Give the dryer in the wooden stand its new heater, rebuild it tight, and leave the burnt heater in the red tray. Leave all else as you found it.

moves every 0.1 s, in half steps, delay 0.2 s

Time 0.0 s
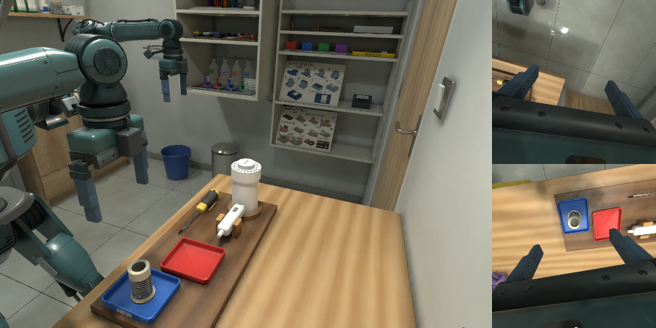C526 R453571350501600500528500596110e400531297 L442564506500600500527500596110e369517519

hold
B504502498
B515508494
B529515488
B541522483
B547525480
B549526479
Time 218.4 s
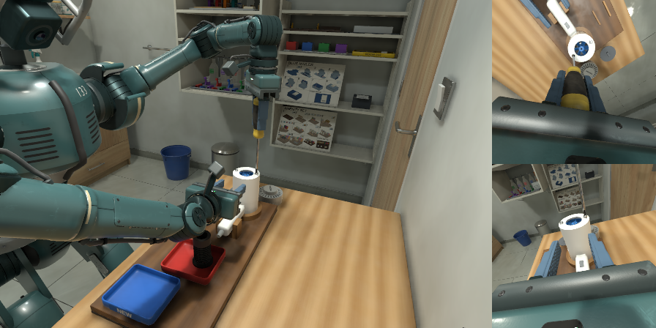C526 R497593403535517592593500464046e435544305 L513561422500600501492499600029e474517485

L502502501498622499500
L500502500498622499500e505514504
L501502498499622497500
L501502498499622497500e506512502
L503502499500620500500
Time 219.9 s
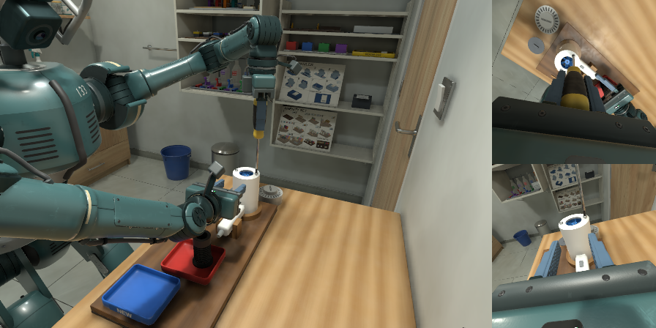C526 R497593403535517592593500464046e435543305 L513561421500600499487499401029e479527486

L500500500500574500500
L500492500500536500500
L500486500500500500500
L500486500500454500500
L500494500500416500500e496488500
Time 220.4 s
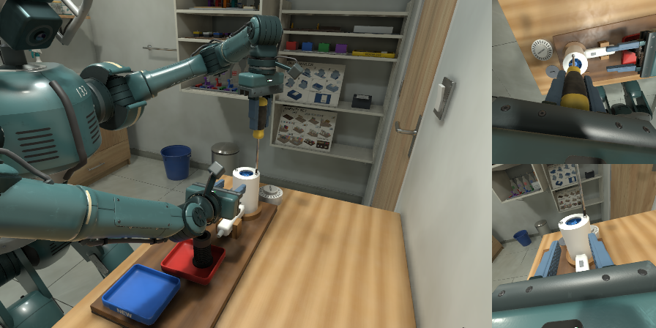C526 R498593403535517592593500464046e435544305 L513560421500600499429499429029e479528485

L500500500500394500500
L500500500500386500500e495488502
L500500500500380500500
L500500500499380502500e494484500
L500500500499380502500
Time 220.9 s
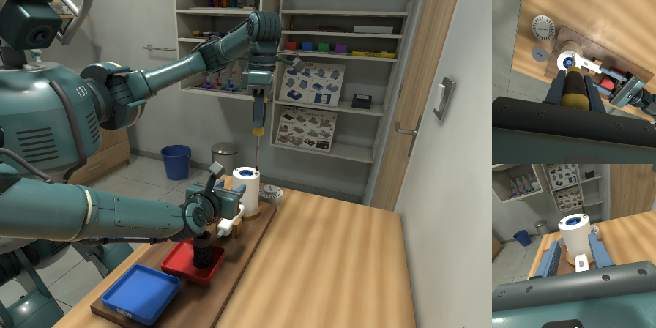C526 R497593403535517592593500464046e435543305 L513559421501600499517499402029e478526486

L500498500500378500500
L500500500500378500500e494484498
L502500501499378502500
L500498500499380502500
L500500500499380502500e494486498
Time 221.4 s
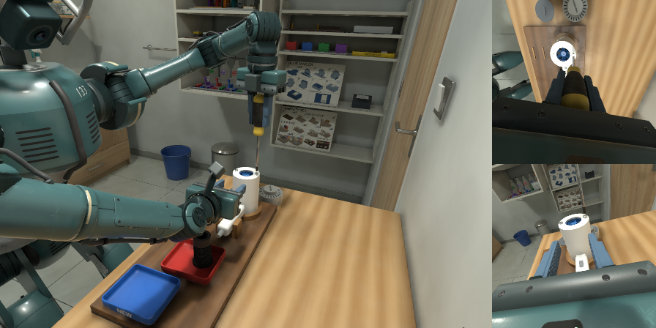C526 R497593403535517592593500464046e435543305 L513559421501600500593499462029e477522486

L500500500502378501500
L499500502502380501500
L499500502500378500500e492484499
L500500500499378502500
L498498499499378502500
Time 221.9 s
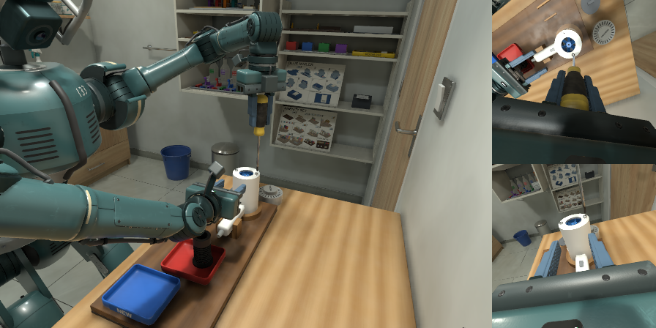C526 R497593403535517592593500464046e435544305 L513559422501600501575499566029e475518485

L498500499500380500500e492484499
L500500500500380500500
L500498500500380500500e491480497
L500500500500386500500
L498500499500402500500
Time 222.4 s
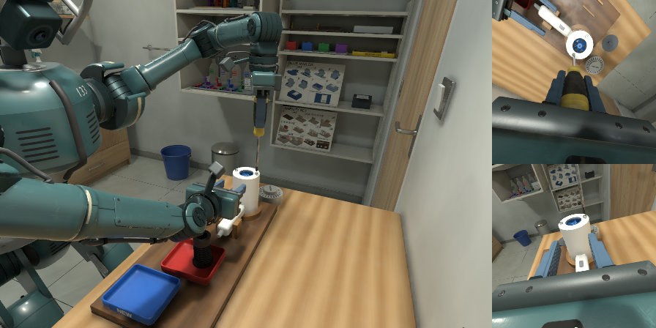C526 R497593403535517592593500464046e435543305 L513559422500600500473499596029e473514484

L500500500499440502500
hold
L500500500
hold
hold
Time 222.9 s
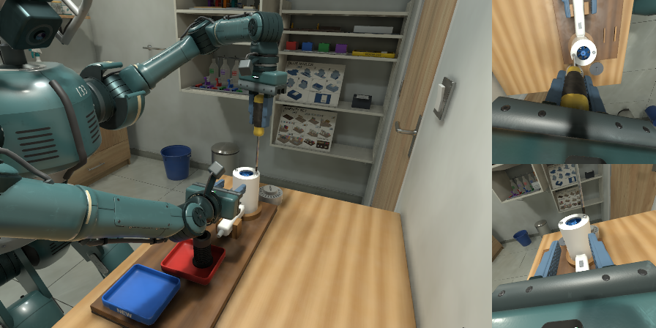C526 R497593403535517592593500464046e435543305 L513559422499600500425499566029e472513484

hold
L500508500500504500500
L500514500500516500500e500500500
L502512501501550498500e502504501
L500504500500584500500e506512500
L502504501500606500500
L502504501500616500500
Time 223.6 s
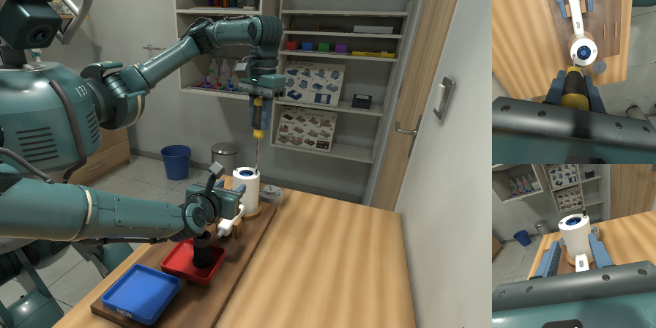C526 R497593403535517592593500464046e435544305 L513561421500600500444500583029e473514484

L500502500501622498500e508514503
L500502500501622498500
L502502501501620498500e506514502
L502502501500622500500
L502502501500620500500e505514504
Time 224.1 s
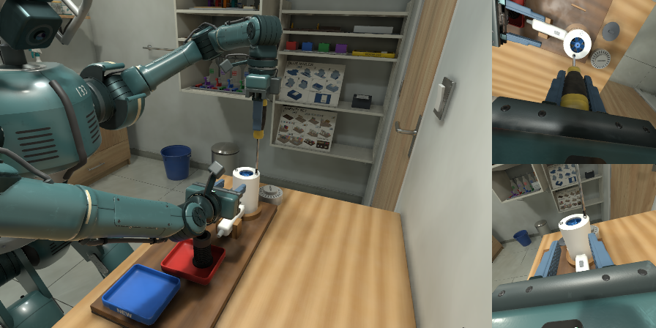C526 R497593403535517592593500464046e435544305 L513561421500600501547499588029e475518485

L502502501499622497500
L500502500499622497500e505514504
L502502501499622497500
L502502501500620500500e506512502
L500502500500622500500
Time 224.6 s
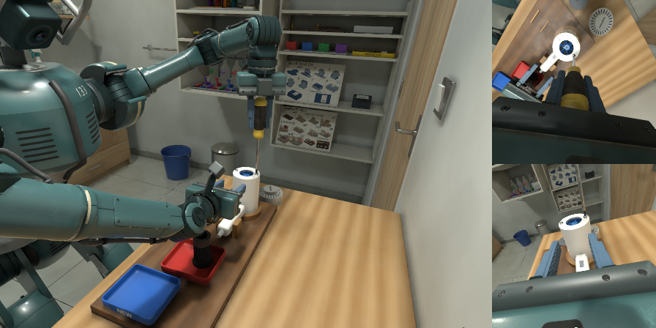C526 R497593403535517592593500464046e435544305 L513561422501600500600499498029e477522486

L501502498499622497500e504512501
L501502498499620497500
L500502500498622499500e504512501
L502502501498620499500
L500502500498622499500
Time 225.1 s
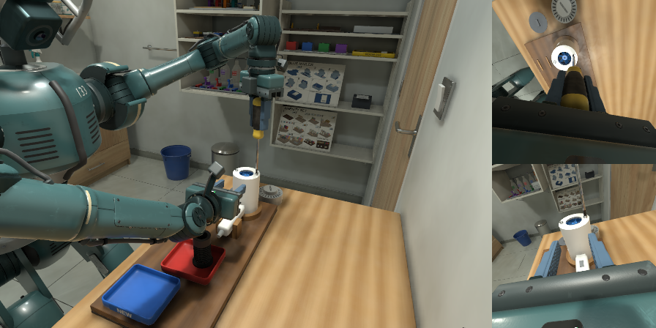C526 R497593403535517592593500465046e435544305 L513561422501600500542500409029e478526486

L501502498500620500500e504510500
L501502498500612500500
L500500500500598500500
L500492500498556499500
L500486500498506499500
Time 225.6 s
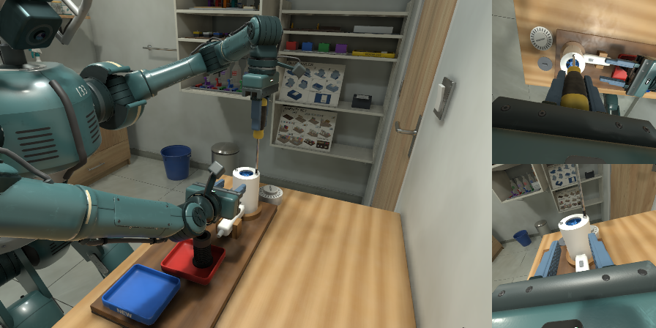C526 R497593403535517592593500464046e435543305 L513561422500600500440500420029e479529485

L500486500500454500500e494484500
L500494500500416500500e494482500
L500500500500394500500
L500500500500384500500
L500500500499382502500e494484500
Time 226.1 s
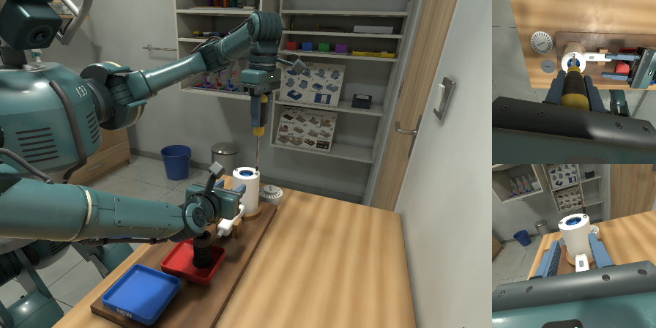C526 R497593403535517592593500464046e435543305 L513559422500600499464499407029e478526486

L499500497499380502500
L498498499500378500500
L500500500502378501500
L502500501499380502500e494486498
L500500500499378502500
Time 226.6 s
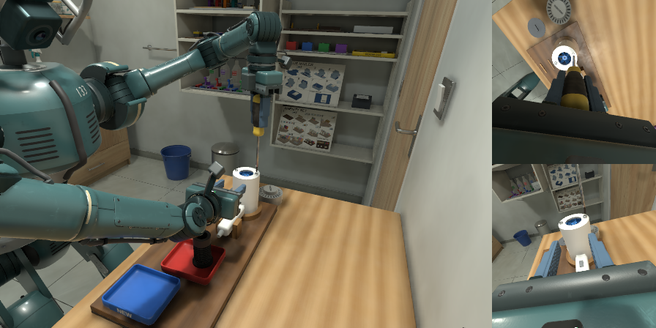C526 R497593403535517592593500464046e435543305 L513559421501600500567499425029e477524486

L500498500500380500500e494484500
L500500500500380500500
L500500500500378500500e492482497
L500500500499378502500
L500498500499378502500
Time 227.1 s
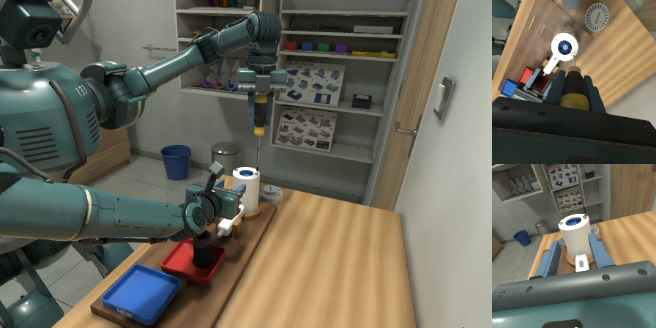C526 R497593403535517592593500464046e435543305 L513559421501600500596499527029e476519485

L500500500499380502500e492484497
L500500500500378500500
L500498500502380501500
L500500500499380502500e492482497
L499500502499380502500
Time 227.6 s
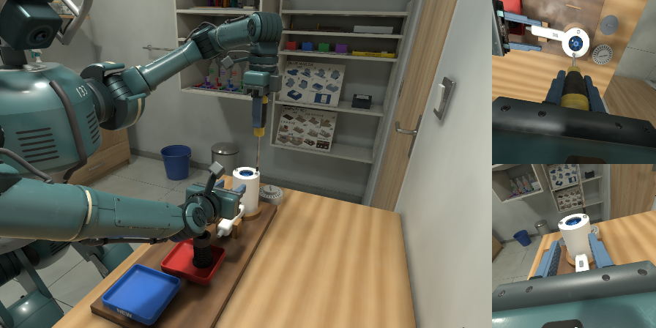C526 R497593403535517592593500464046e435544305 L513559421500600501517499599029e474516484

L499500502500386500500
L500500500502402501500e491484497
L500500500500440500500
L498498499500480500500
hold
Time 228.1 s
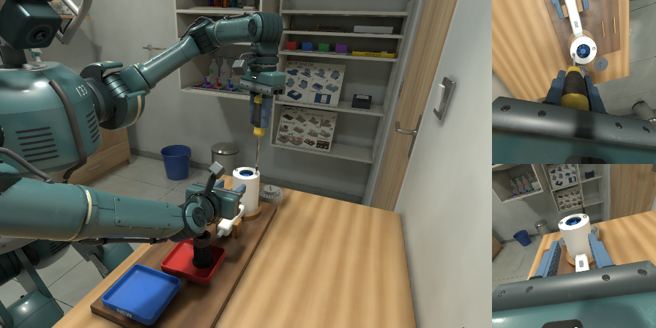C526 R498593403535517592593500464046e435543305 L513559422499600501427499569029e472512484

L500500500500500500500
hold
hold
L500508500500506500500
L500514500500518500500
L500512500500548500500
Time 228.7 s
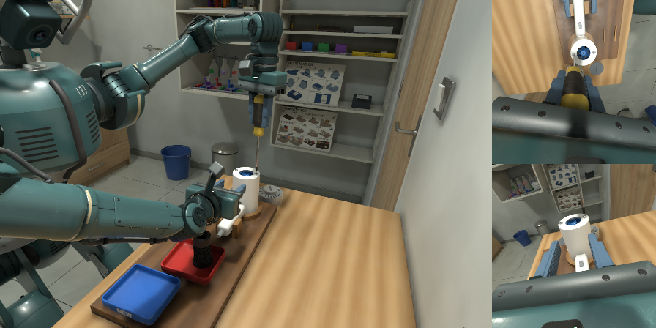C526 R497593403535517592593500464046e435543305 L513560422500600500425500566029e472512484

L500504500500582500500
L500504500500606500500e506512500
L500504500500616500500
L500504500501620498500
L500504500500622500500e508516503
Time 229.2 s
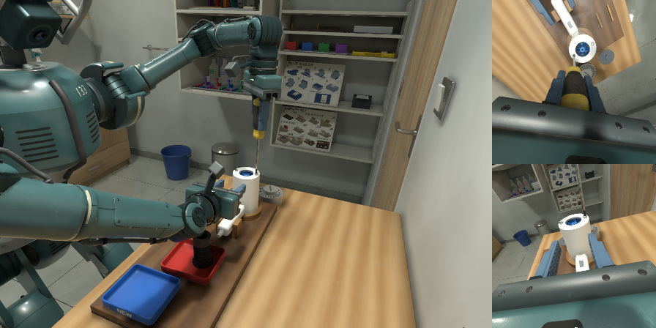C526 R497593403535517592593500464046e435544305 L513561421500600500481499598029e474515485

L502504501500622500500
L502504501500620500500
L500502500500622500500e505514504
L500502500499620497500
L500502500499622497500
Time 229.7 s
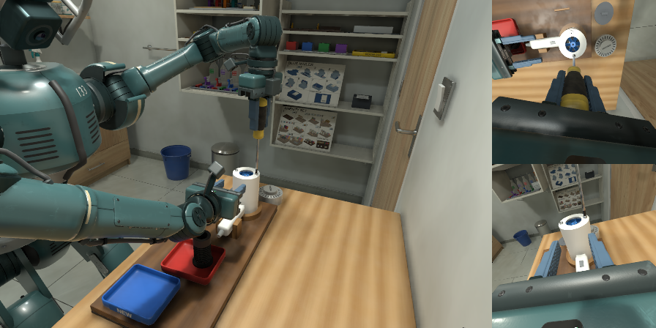C526 R497593403535517592593500464046e435544305 L513561421500600501580499560029e476520485

L502502501500622500500e506514502
L503502499500620500500
L501502498499620497500e503510503
L500502500499620497500
L500502500498622499500
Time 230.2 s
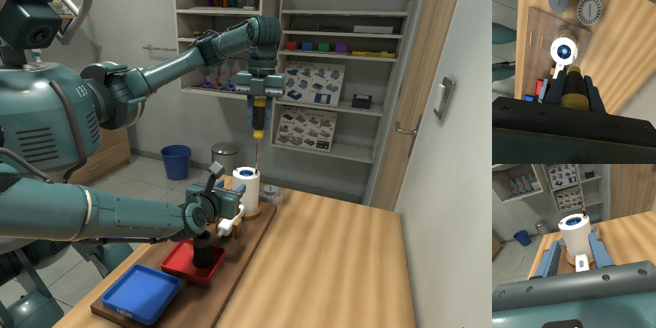C526 R497593403535517592593500464046e435543305 L513561421501600500589500455029e477523486

L501502498500622500500e504512501
L501502498500622500500
L500502500498620499500e504510501
L502502501498618499500
L500502500498612499500
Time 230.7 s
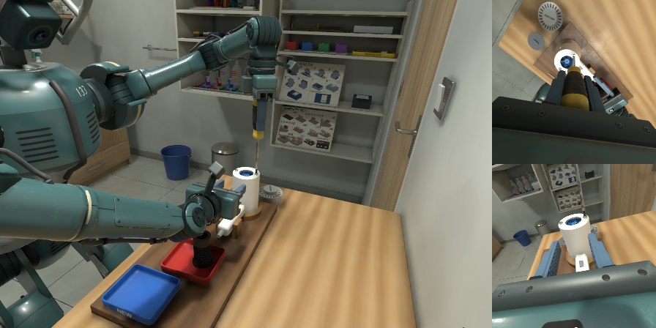C526 R497593403535517592593500464046e435543305 L513561422500600500498500400029e478527486

L501500498500598500500e503506499
L501494498500556500500
L500486500500506500500
L500486500500454500500
L500494500500416500500
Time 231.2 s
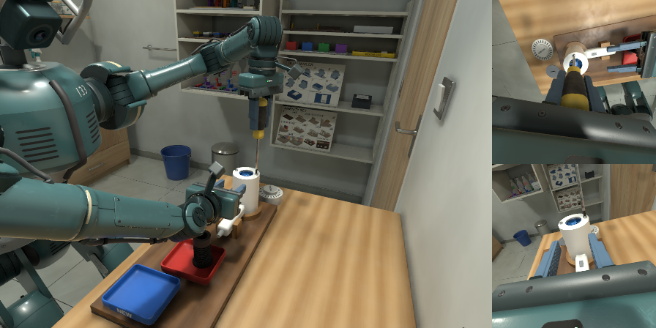C526 R498593403535517592593500464046e435543305 L513561422500600499429499430029e479528485

L500500500500394500500e495490502
L500500500500384500500
L498498499500382500500e493484502
L498500499499380502500
L500500500499380502500
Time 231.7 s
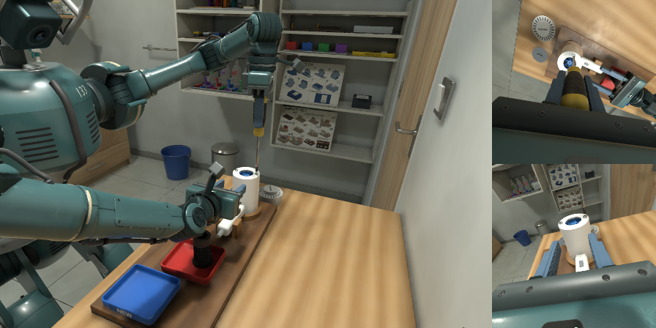C526 R497593403535517592593500464046e435543305 L513560422501600499507499400029e478525486

L500500500500378500500e494486500
L501498498500378500500
L500498500500378500500e492482497
L500500500499380502500
L500500500499380502500
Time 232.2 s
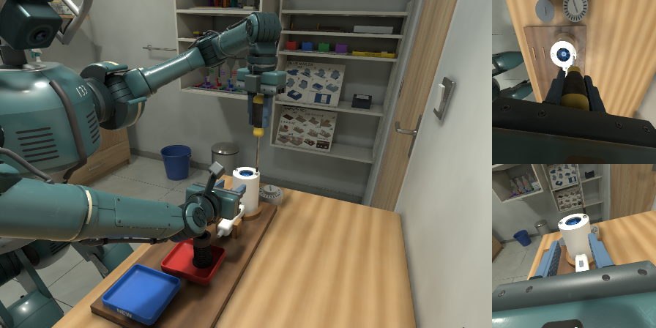C526 R497593403535517592593500464046e435544305 L513559421501600500592499462029e476521486

L500500500501378503500e495484496
L500500500502378501500
L500498500500378500500e492482497
L500500500500378500500
L500500500500380500500e491482497
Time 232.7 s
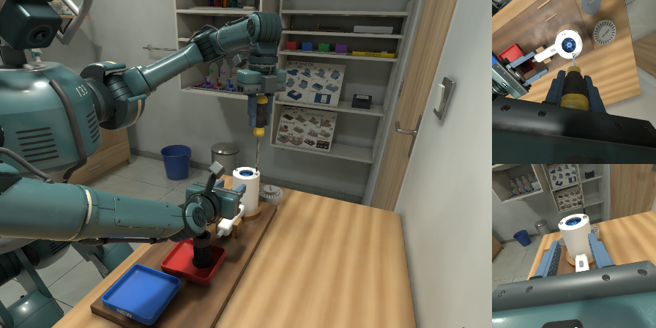C526 R497593403535517592593500464046e435543305 L513560421500600501575499566029e475518485

L500500500500380500500
L500498500499380502500
L500500500499378502500e491482497
L500500500500386500500
L500498500500400500500
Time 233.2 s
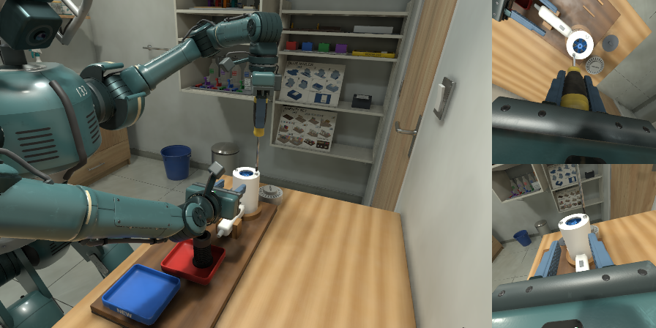C526 R497593403535517592593500464046e435543305 L513560421499600501474499597029e473514484

L500500500500440500500
L501500503500478500500
L500500500
hold
hold
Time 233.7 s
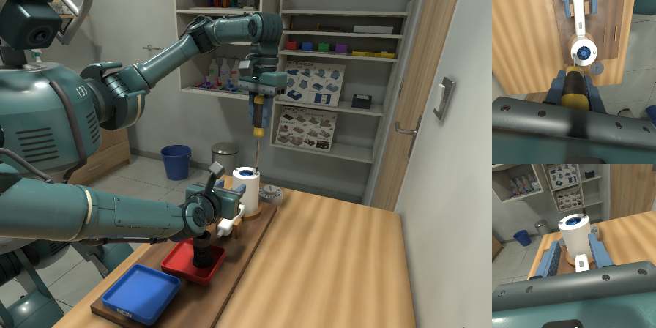C526 R497593403535517592593500464046e435543305 L513560422500600500424500566029e472512484

hold
L499508502500506500500
L499514502500518500500
L500512500500550500500e504506501
L500504500500582500500e504506500
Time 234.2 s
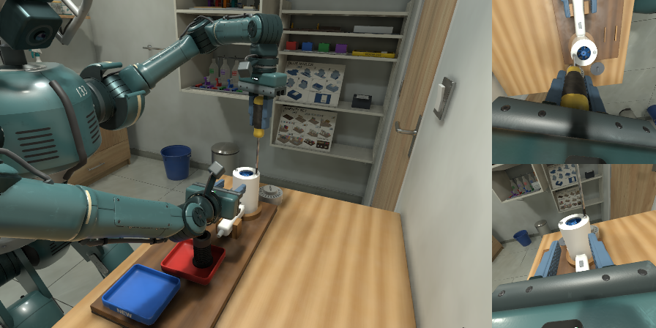C526 R497593403535517592593500464046e435543305 L513561422500600500429500570029e472513484

L500504500500604500500
L500504500500616500500
L500504500500620500500e508516503
L500502500500620500500
L500502500501622498500
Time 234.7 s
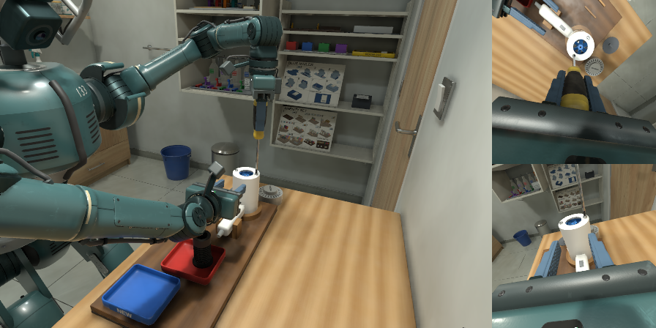C526 R497593403535517592593500464046e435544305 L513561421500600501514499599029e474516485

L500502500500622500500e507516505
L500502500500620500500
L500502500498620499500e505512504
L500502500498622499500
L500502500498620499500
